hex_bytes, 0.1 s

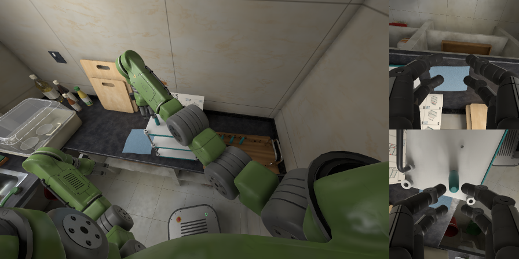R -223 494 452, 1 100 0, 20 0 -98, 21, tips 18 -18 147, 18 18 146, -18 18 147, -18 -18 147. L -483 655 219, 2 97 22, -99 0 11, 32, tips 18 24 146, 18 -24 147, -18 -24 146, -18 24 146. Base. Camera 902, 0 81 58, 100 0 0

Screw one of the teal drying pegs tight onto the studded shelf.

7FA82A7FF80180056AD68800800800800800800800800800800800800800800800800800800BEF800800800800800800800800800800800800800800800
